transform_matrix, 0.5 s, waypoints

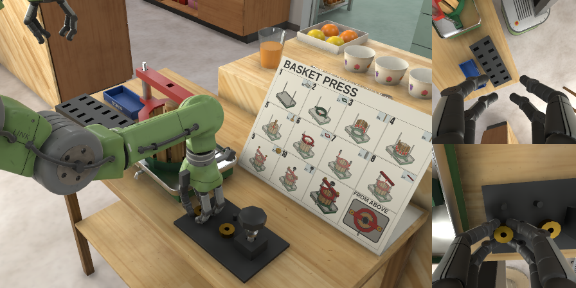R 438 -146 24, 0 0 -100, -2 -100 0, 9, tips 19 -13 146, 18 12 147, -18 12 147, -18 -14 147. L 396 387 289, 0 0 -100, -92 39 0, 53, tips 18 34 147, 18 -34 147, -18 -18 147, -18 19 147. Base. Camera -22 -709 728, 54 61 -58, 75 -66 1
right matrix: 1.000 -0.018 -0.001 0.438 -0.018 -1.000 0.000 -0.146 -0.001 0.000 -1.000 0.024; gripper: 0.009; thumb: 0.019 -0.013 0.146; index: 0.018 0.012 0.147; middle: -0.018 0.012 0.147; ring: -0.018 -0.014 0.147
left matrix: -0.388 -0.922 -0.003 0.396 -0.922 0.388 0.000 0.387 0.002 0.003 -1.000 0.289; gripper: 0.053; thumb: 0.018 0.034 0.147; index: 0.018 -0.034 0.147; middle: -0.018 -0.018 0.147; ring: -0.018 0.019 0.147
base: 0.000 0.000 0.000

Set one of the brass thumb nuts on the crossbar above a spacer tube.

right matrix: 1.000 -0.018 -0.001 0.438 -0.018 -1.000 0.000 -0.146 -0.001 0.000 -1.000 0.050; gripper: 0.000; thumb: 0.018 -0.007 0.143; index: 0.018 0.007 0.145; middle: -0.018 0.005 0.143; ring: -0.018 -0.012 0.146
left matrix: -0.388 -0.922 -0.004 0.396 -0.922 0.388 -0.001 0.387 0.003 0.003 -1.000 0.289; index: 0.018 -0.035 0.147; ring: -0.018 0.018 0.147
